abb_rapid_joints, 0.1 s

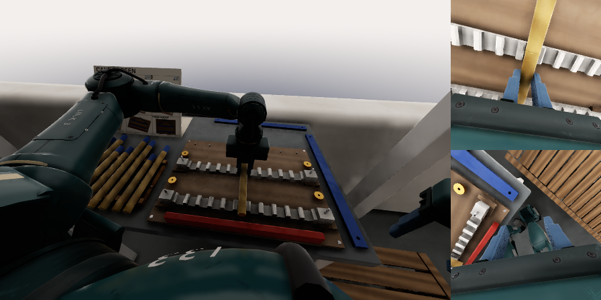R joints 97 71 -79 136 -75 100 91, 304 -251 137, 0 1 -100, -41 -91 -1, 61. L joints 96 32 -97 107 -86 85 89, 419 92 59, 0 0 -100, 25 -97 0, 20. Torso joints 303. Base. Head 22 42. Camera 107 31 426, 69 28 -67, 37 -93 0
T_ROB_R: MoveAbsJ [96.8,70.6,-78.5,135.6,-75.2,100.1,91.1], vmax, fine, tool0;
T_ROB_R: g_MoveTo 61.4;
T_ROB_L: MoveAbsJ [96.3,31.9,-97.3,107.3,-85.9,84.7,89.5], vmax, fine, tool0;
T_ROB_L: g_MoveTo 20.0;
Set_torso [303.2];
Set_base [0.0,0.0,0.0];
Set_head [21.9,42.0];

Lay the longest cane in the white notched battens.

T_ROB_L: MoveAbsJ [94.8,31.7,-98.2,107.4,-87.6,83.4,89.6], vmax, fine, tool0;
T_ROB_L: g_MoveTo 0.0;
Set_base [0.0,0.1,0.0];
